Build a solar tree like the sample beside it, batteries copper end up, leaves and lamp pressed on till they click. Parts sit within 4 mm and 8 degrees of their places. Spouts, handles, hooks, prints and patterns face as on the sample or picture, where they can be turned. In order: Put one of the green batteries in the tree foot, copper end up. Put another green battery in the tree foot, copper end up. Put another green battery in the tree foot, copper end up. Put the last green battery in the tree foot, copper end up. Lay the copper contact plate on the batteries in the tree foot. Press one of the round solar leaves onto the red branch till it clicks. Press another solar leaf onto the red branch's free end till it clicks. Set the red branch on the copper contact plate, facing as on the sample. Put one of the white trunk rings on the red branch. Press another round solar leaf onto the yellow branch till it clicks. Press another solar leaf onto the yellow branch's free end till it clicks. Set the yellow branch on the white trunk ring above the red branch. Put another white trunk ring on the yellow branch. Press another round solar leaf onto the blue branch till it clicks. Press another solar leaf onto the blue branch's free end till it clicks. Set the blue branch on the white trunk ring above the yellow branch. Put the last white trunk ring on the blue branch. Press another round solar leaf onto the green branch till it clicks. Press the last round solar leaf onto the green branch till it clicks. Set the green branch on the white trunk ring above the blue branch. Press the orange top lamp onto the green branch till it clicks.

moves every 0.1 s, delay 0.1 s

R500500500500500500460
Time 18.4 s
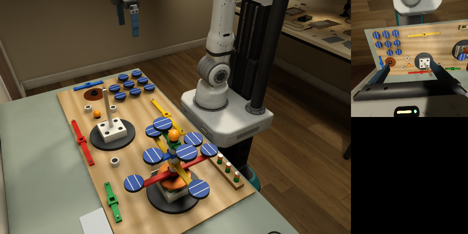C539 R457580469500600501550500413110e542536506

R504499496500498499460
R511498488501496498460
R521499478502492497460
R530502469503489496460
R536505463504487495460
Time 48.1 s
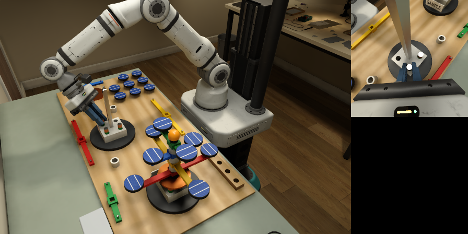C539 R434649430557581485473500404013e477561475

hold
R500500500500500500513
hold
hold
hold
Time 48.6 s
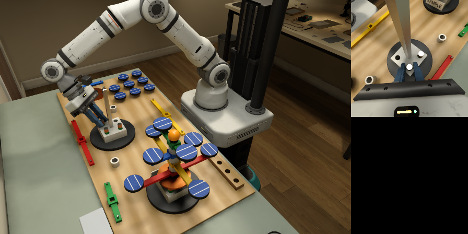C539 R434649430557581484473500404026e477561475

R500498501
R500490501
R500479502
R501467510500501500500
R503459520500502500500
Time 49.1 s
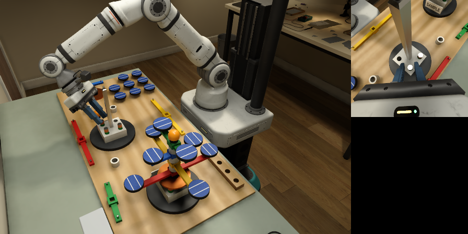C539 R434642431557581484473500404026e480559477

R510454525500503500500
R520453523501503500500
R532458516501503500500
R542465508500503499500
R549476499500503499500
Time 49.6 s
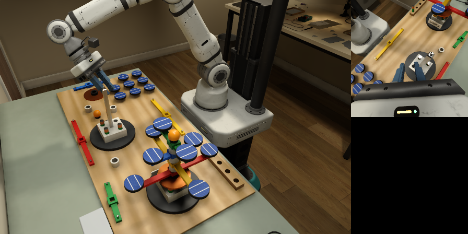C539 R446620441556581481467500405026e497546487

R553485492500503499500
R555493486500503500500
R555499483500503500500
R553505480500503500500
R552509478500503499500
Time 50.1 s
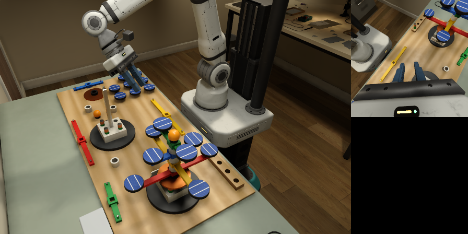C539 R474617434554581478462501407026e518538492

R550512476500504499500
R549515474500504500500
R547518473500503500500
R546521472499503500500
R543523470499504500500
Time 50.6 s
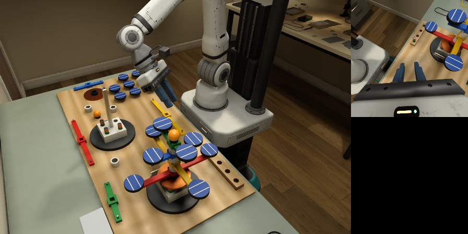C539 R499625421553581476457501410026e528537494

R542525470500504500500
R540527469500503499500
R539528469499503499500
R535525472499503500500
R531520477500503500500
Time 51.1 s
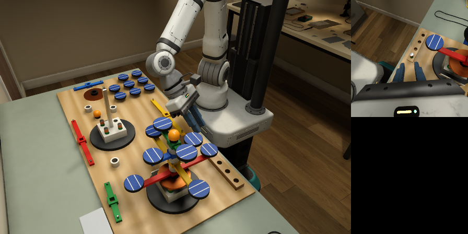C539 R520638406552581473452501412026e529537488

R524514482500503500500
R517509487
R509505493
R503502498
hold
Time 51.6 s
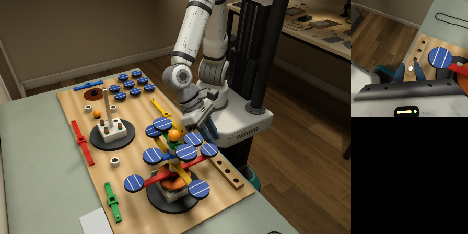C539 R528643400551581471450501414026e529538485

hold
R500507499
R499515499
R499519499
R499517500
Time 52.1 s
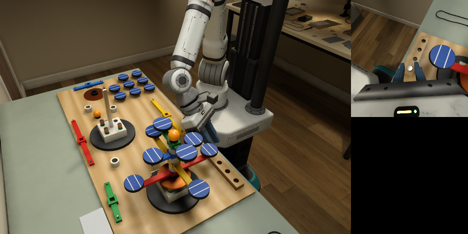C539 R527648400551581471450501413026e527539481

R500513500
R500509500
hold
hold
hold
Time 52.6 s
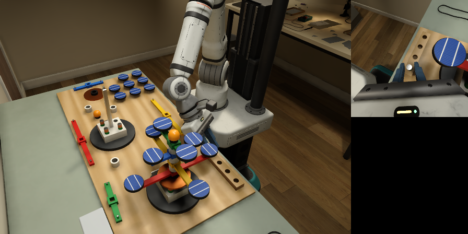C539 R528652400551581471450501413026e526540479

R500500500500500500474
hold
hold
hold
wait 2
R500495500
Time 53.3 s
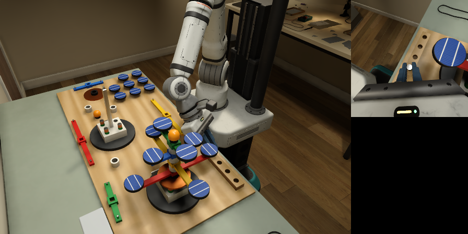C539 R528652400551581471450501413013e526540479

R500485500
R494478506499502500500
R484476517500506500500
R473479526500509500500
R466484531500511500500
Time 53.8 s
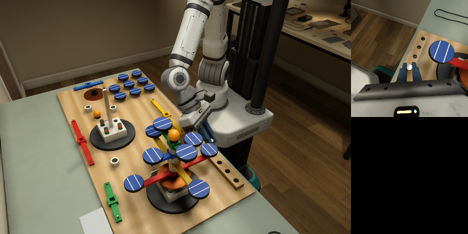C539 R523643404549581468445501416013e529537489

R461489532500511500500
R458492532501511500500
R456494530501511500500
R455495528500511500500
R453495527500511501500
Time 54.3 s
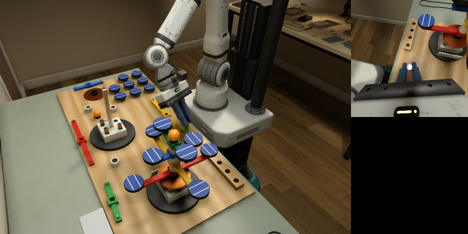C539 R503638420543581459430501429013e531536498

R452496525501512501500
R451497523501512500500
R449498520500511500500
R448498519500510500500
R448498517501508501500
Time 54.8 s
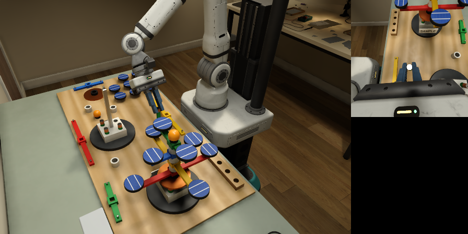C539 R478636432534580451417501444013e525537498

R448498514501505501500
R447499510500503500500
R450501506500501500500
R456501501
R467502496
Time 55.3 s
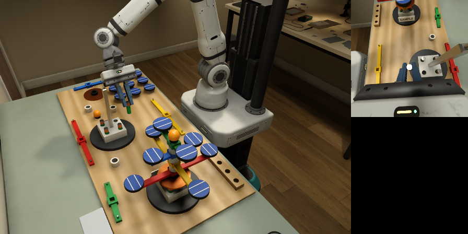C539 R452635438530581450413501450013e508541494

R479503492
R490503491
hold
hold
hold
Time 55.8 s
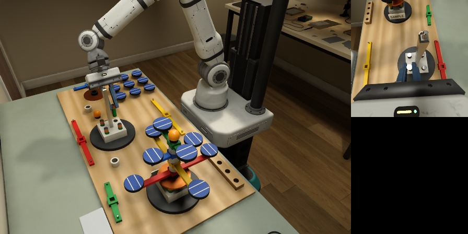C539 R444637435530581450413501450013e503543492

hold
R500507500
R500513500
R500514500
R500510500
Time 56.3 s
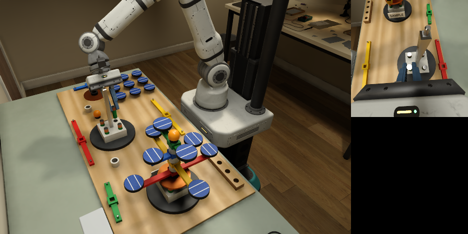C539 R444640435530581450413501450013e501543491

R500509500
R500510500
R500513500
R500515500
R500513500
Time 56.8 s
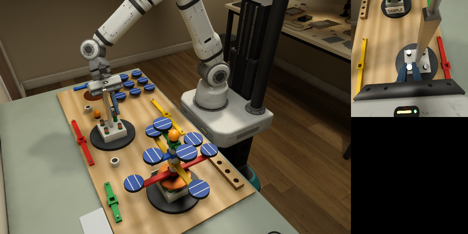C539 R444646435530581449413501450013e498545490

R500509500
R501504501
hold
hold
R500500500500500500500
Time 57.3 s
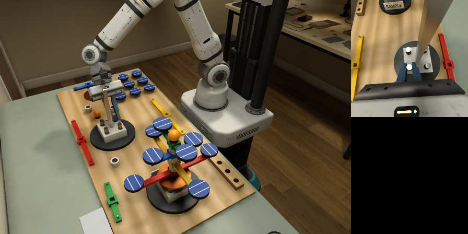C539 R444649435530581449413500450013e497545490

hold
hold
hold
R500500500500500500513
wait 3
R500499500
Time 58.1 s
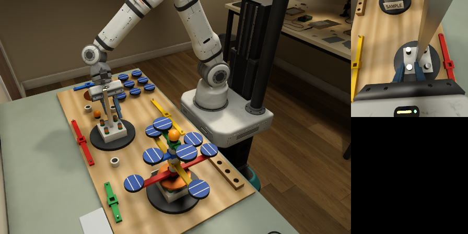C539 R444649435530581449413500450026e497545490

R500492500
R500483501
R493481513501499500500
R484485529501497500500
R476492541500496499500
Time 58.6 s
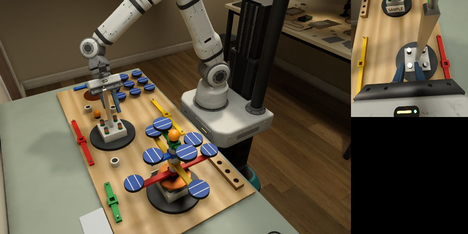C539 R441642440530581450414501449026e499544492

R473496546500495500500
R472500547500495500500
R472503547500495500500
R472506547500495500500
R472507547500495500500
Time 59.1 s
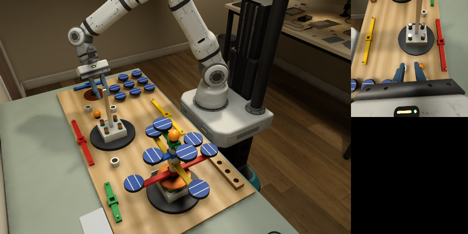C539 R427643464535581452419500441026e488549500

R472508547500496500500
R472509546501496500500
R475510541501496500500
R478511535500496500500
R484511526500497500500
